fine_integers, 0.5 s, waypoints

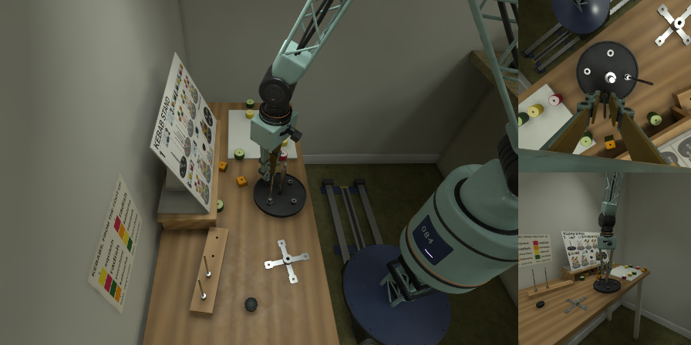R 579 -333 90, 0 0 -100, 82 57 0, 24. Base. Camera 821 286 874, -20 -61 -77, -96 26 5
57923,-33336,9002,14569,27809,21,2399,0,0,0

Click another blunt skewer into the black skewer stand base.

58864,-32385,19715,14576,27820,10,2400,14,14,-3
